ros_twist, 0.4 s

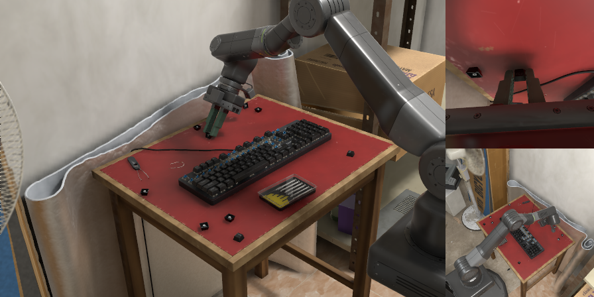R 738 29 19, 2 59 -81, -100 2 -1, 18. Base. Camera -246 918 710, 63 -60 -49, -71 -71 -5

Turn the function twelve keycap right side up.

twist: {linear: {x: -0.001, y: 0.001, z: 0.009}, angular: {x: -0.14, y: 0.01, z: 0.00}}
gripper: {position: 0.015}
cmd_vel: {linear: {x: 0.000, y: 0.000}, angular: {z: 0.000}}
